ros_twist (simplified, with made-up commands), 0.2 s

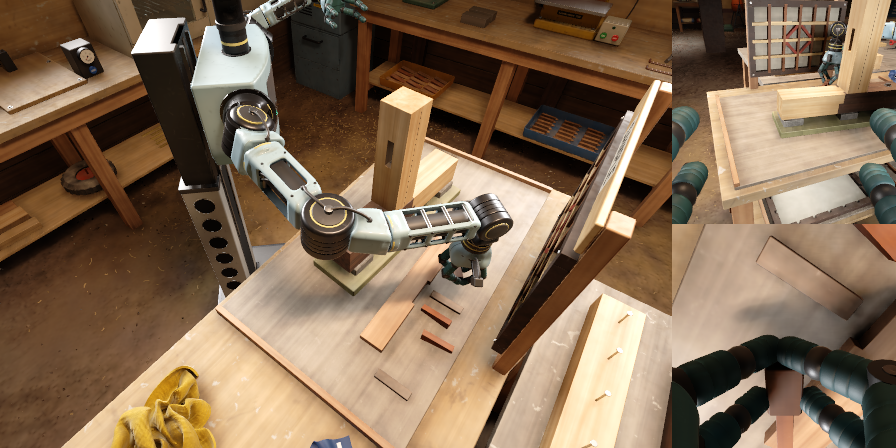R 515 -449 73, 1 8 -100, -98 21 0, 0, tips 19 -8 126, 19 3 124, -19 16 130, -19 -16 130. L 378 386 350, 40 -91 -13, -91 -41 3, 95, tips 19 56 131, 19 -55 131, -19 -55 131, -19 55 131. Base. Camera 170 -902 807, 8 66 -75, 99 -13 0

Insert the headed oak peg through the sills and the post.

right_twist: {linear: {x: -0.012, y: 0.056, z: 0.012}, angular: {x: 0.01, y: 0.00, z: 0.68}}
right_gripper: {position: 0.012}
right_thumb: {thumb_x: 0.000, thumb_y: -0.054, thumb_z: 0.024}
right_index: {index_x: 0.000, index_y: 0.078, index_z: 0.034}
right_middle: {middle_x: 0.000, middle_y: 0.079, middle_z: 0.038}
right_ring: {ring_x: 0.000, ring_y: -0.084, ring_z: 0.043}
left_twist: {linear: {x: 0.000, y: 0.000, z: 0.000}, angular: {x: 0.00, y: 0.00, z: 0.00}}
left_gripper: {position: 0.096}
left_thumb: {thumb_x: 0.000, thumb_y: 0.000, thumb_z: 0.000}
left_index: {index_x: 0.000, index_y: 0.000, index_z: 0.000}
left_middle: {middle_x: 0.000, middle_y: 0.000, middle_z: 0.000}
left_ring: {ring_x: 0.000, ring_y: 0.000, ring_z: 0.000}
cmd_vel: {linear: {x: 0.000, y: 0.000}, angular: {z: 0.00}}
